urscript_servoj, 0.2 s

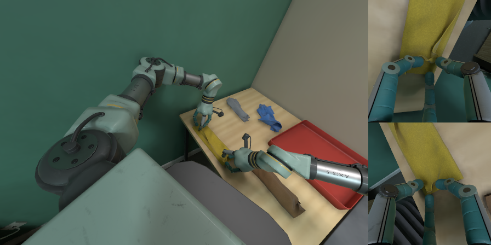R joints 86 22 -115 119 -137 50 1, 398 44 36, 11 49 -86, 15 -87 -47, 26, tips 0 -21 147, 18 10 147, -18 10 147. L joints 86 39 -107 81 -104 99 -141, 479 256 35, -34 -8 -94, -80 -51 33, 25, tips 0 20 146, 18 -10 147, -18 -10 147. Torso joints 361. Base. Camera 86 50 591, 49 41 -77, 64 -77 0
servoj([1.5025, 0.3909, -2.0037, 2.0825, -2.3995, 0.8642, 0.0177]) # right
rq_move(209) # right
set_thumb([0.000, -0.021, 0.147]) # right
set_index([0.018, 0.010, 0.147]) # right
set_middle([-0.018, 0.010, 0.147]) # right
servoj([1.4959, 0.6862, -1.8651, 1.4094, -1.8183, 1.7257, -2.4596]) # left
rq_move(210) # left
set_thumb([0.000, 0.020, 0.146]) # left
set_index([0.018, -0.010, 0.147]) # left
set_middle([-0.018, -0.010, 0.147]) # left
set_torso([0.361])
set_base([0.000, 0.000, 0.0000])

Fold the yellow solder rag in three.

servoj([1.5304, 0.4036, -2.0123, 2.1127, -2.3932, 0.8623, 0.0339]) # right
rq_move(210) # right
servoj([1.5143, 0.6945, -1.8681, 1.4148, -1.8151, 1.7422, -2.4703]) # left
rq_move(209) # left
set_index([0.018, -0.011, 0.147]) # left
set_middle([-0.017, -0.010, 0.147]) # left
set_base([0.000, 0.000, 0.0001])
